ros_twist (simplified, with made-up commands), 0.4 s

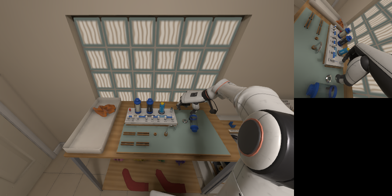R 628 5 187, 28 -5 -96, 29 95 4, 40, tips 22 24 176, 22 109 178, 9 62 106, -14 57 94, -30 55 85. Base. Camera 28 173 697, 80 16 -58, 19 -98 0

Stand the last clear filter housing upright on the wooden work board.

twist: {linear: {x: -0.027, y: -0.186, z: -0.096}, angular: {x: -0.06, y: -0.14, z: 0.49}}
gripper: {position: 0.043}
thumb: {thumb_x: 0.000, thumb_y: 0.000, thumb_z: 0.000}
index: {index_x: 0.000, index_y: 0.000, index_z: 0.000}
middle: {middle_x: 0.000, middle_y: 0.000, middle_z: 0.000}
ring: {ring_x: 0.000, ring_y: 0.000, ring_z: 0.000}
little: {little_x: 0.000, little_y: 0.000, little_z: 0.000}
cmd_vel: {linear: {x: 0.000, y: 0.000}, angular: {z: 0.000}}
